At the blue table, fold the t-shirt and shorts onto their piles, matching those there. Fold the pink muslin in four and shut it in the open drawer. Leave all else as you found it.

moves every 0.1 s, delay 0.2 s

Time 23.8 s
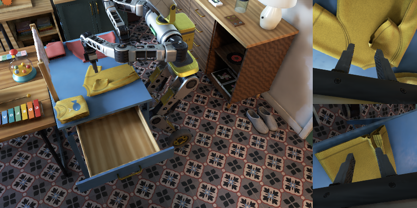C549 R454777575518589457534454418046e420714666 L403774556507598483538481409046e453714518

R489493516506500503500 L504490500506500503500
R496498505
hold
hold
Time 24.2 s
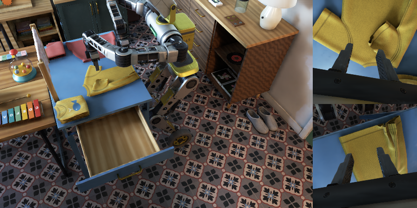C549 R449773583514593465536462415046e423711671 L404770556503600492538492408046e455712510

hold
hold
R494499507502500500500 L506500497501500500500
R488497513504500501500 L513499494501500500503e505494485
R484496516504500502500 L517498494e507494482
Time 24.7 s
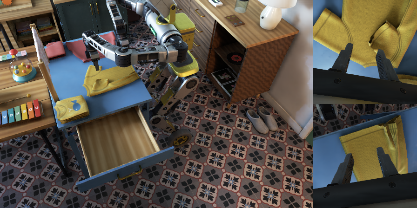C549 R449774583514593465536463415046e423711671 L404770556503600492538491408046e454712511

R481496518504500502500 L520497495
R477495519504500502500 L523498497501500500500
R474494519504500502503 L526498498
R470495518505500502500 L528499500
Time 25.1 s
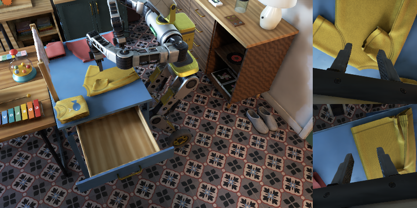C549 R441772591512595471537469412046e428709679 L413769554503600493538492408049e458710501

R467495516505500502500e506494507 L529500503501500500503
R464495513504500502500 L530500504e507497488
R461495510504500502500 L532500505e506496490
R459497505505500502500 L532502507e505498491
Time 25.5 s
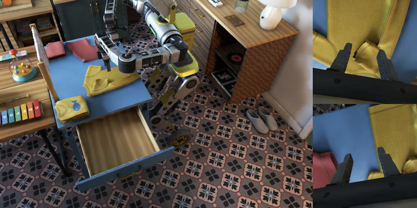C549 R427769599509597478538476411049e431708682 L425769554502600495538494408052e461709494

R458499499505500502500 L532504508501500499500e504500493
R459502493504500502500 L532505508
R461504489504500502500 L530505509501499500504
R465507485504500503500 L529507510
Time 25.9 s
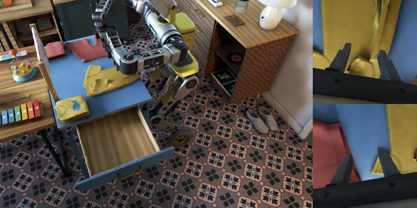C549 R409768600507599484538483409049e426706676 L440770557502600495538495408052e463709492

R469510481504500503503 L527509510501500500500
R475514479504500502500 L524511509
R481516478504500502500 L521514508
R488518479504500503500 L517516507501500500500
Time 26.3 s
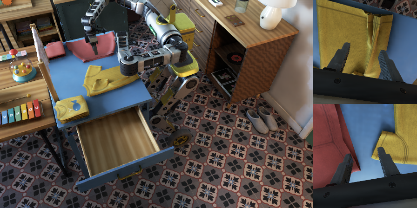C549 R394772593504599490539489408052e419707662 L452773561501600497539496408056e462711492

R493519481504500503500 L513516505501500500504
R498518485504500502500 L508516503
R501516489504500502500 L504515502501500500500
R501510494 L502509501
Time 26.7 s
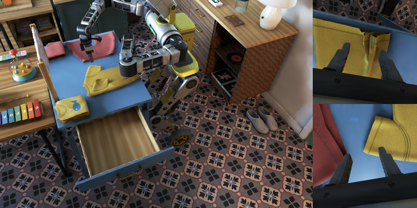C549 R389780584501600497539497408052e415710650 L459780564501600497539497408060e461715494

hold
hold
hold
hold
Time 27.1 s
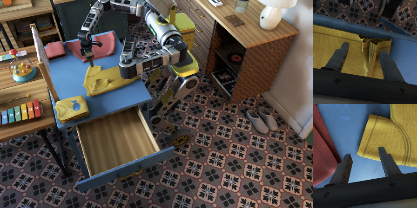C549 R389783582500600500539500408052e414711647 L460783564501600498539498408060e461716494

hold
L501505500
L503510501
L504511501
L503510501
L501508501
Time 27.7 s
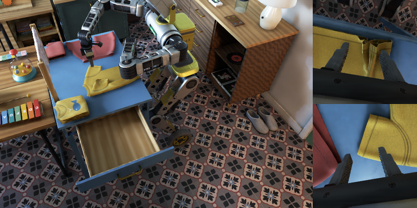C549 R389783582500600500539500408052e414711648 L460785564501600498539498408060e461718494

L501506500
L500504500
L500503500
L500504500
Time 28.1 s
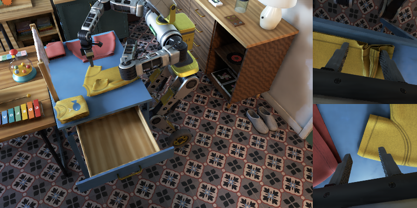C549 R389783582500600500539500408052e414711648 L461789564501600498539498408060e461720494

L500504500e499497502
Le499496502
L500502500500500500505
R500500499 L501502499
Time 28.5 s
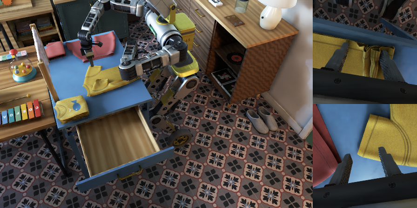C549 R389783582500600500539500408052e414711648 L461790564501600498539498408060e460719495

L501502497500500500505
L501502496
L501502497500500500505
L501502497
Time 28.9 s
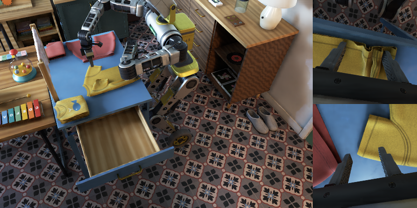C549 R389783582500600500539500408052e414711647 L461790564501600498539497408070e461719494

L501502496501500500505
L501502496
L501502496500500500505
L502502497
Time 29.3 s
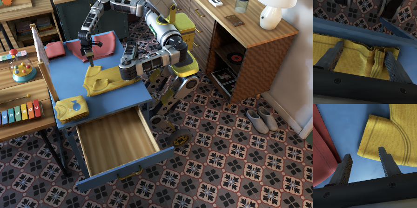C549 R389783582500600500539500408052e414711647 L462790563501600498539498408080e462719493

L502502497500500500505
L501502496
L501502496
hold
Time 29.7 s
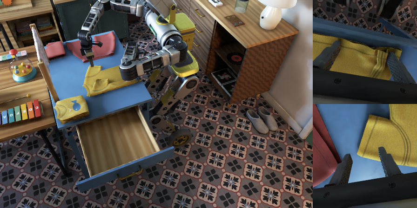C549 R389783582500600500539500408052e414711647 L462790561501600498539497408089e462719492

hold
hold
L500497499
L500492499
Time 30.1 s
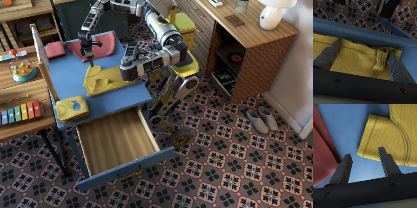C549 R389783582500600500539500408052e414711647 L462790561501600498539497408089e462719492

L500489501
L499488503
L497487508
L494487512501500500484
